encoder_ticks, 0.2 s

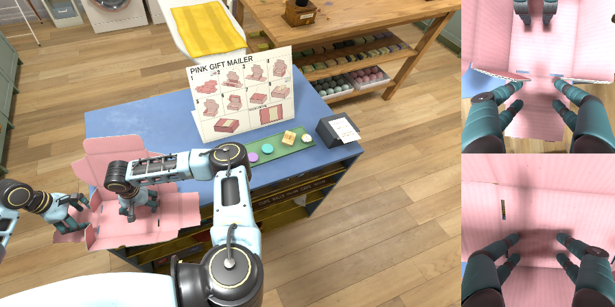R joints 72 21 -98 95 71 -77 -9, 412 -24 817, 0 0 -100, 6 100 0, 56, tips 18 -36 130, 19 36 131, -19 38 131, -19 -38 131. L joints 16 30 -23 110 53 -100 32, 418 154 845, -1 -33 -94, -100 6 -1, 47, tips 19 32 132, 19 -31 131, -19 -32 131, -19 32 131. Torso joints 710. Base. Camera 26 -212 1627, 53 -17 -83, -27 -96 2
2866,2285,932,3131,2860,1167,1948,56,18,-36,130,19,36,131,-19,38,131,-19,-38,131,2226,2389,1787,3300,2645,911,2416,47,19,32,132,19,-31,131,-19,-32,131,-19,32,131,710,0,0,2048

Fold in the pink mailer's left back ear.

2860,2284,926,3125,2853,1175,1944,53,18,-34,131,19,36,132,-19,38,131,-19,-38,131,2246,2339,1755,3270,2633,929,2433,46,19,32,132,19,-31,131,-19,-32,131,-19,32,131,709,0,0,2048
